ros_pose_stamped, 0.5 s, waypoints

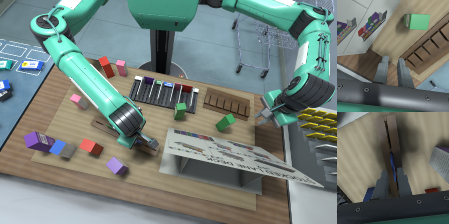R 729 -73 104, 0 0 -100, 92 -38 0, 18. L 655 396 196, 0 0 -100, -95 -30 0, 18. Base. Camera 876 19 728, -39 5 -92, -3 100 7
right_pose: {position: {x: 0.7287, y: -0.0728, z: 0.1037}, orientation: {x: 0.831, y: 0.556, z: 0.000, w: 0.001}}
right_gripper: {position: 0.0177}
left_pose: {position: {x: 0.6548, y: 0.3960, z: 0.1964}, orientation: {x: -0.805, y: 0.593, z: 0.001, w: 0.001}}
left_gripper: {position: 0.0177}
base: {forward: 0.0000, left: 0.0000, turn_left: 0.000}

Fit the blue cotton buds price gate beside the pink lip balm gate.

right_pose: {position: {x: 0.7292, y: -0.0734, z: 0.0800}, orientation: {x: 0.834, y: 0.552, z: -0.001, w: 0.001}}
left_pose: {position: {x: 0.6551, y: 0.3958, z: 0.1963}, orientation: {x: -0.805, y: 0.593, z: 0.001, w: 0.001}}
